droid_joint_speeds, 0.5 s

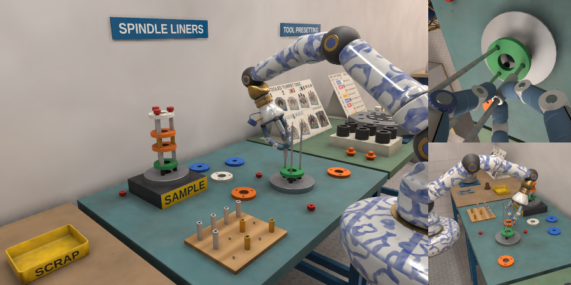R joints 15 49 14 66 -18 94 33, 522 -105 958, -47 -11 -88, 75 -57 -33, 11, tips 0 -13 146, 11 5 146, -12 8 147. Torso joints 519. Base. Camera -78 755 1289, 71 -64 -29, -68 -73 -4

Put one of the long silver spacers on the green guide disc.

[-0.01, 0.07, -0.02, 0.05, 0.00, -0.12, 0.02, 1.00, 0.000, 0.000, 0.000, -0.002, 0.002, -0.001, 0.001, -0.003, -0.002, 0.000, 0.000, 0.000, 0.000]
